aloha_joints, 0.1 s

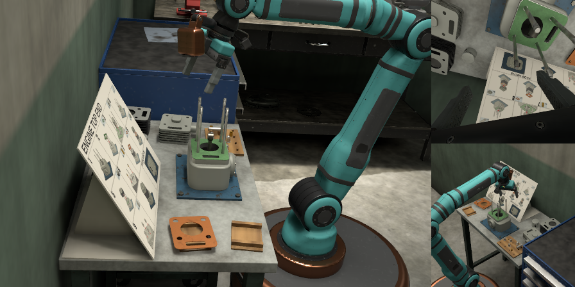R joints -6 -25 111 0 73 -21, 477 45 267, 35 4 -94, -44 89 -12, 98. Camera 665 1305 728, -17 -88 -45, -98 15 9
[-0.103, -0.428, 1.940, 0.008, 1.269, -0.375, 0.89]

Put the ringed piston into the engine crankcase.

[-0.044, -0.456, 1.991, 0.005, 1.082, 0.054, 0.88]
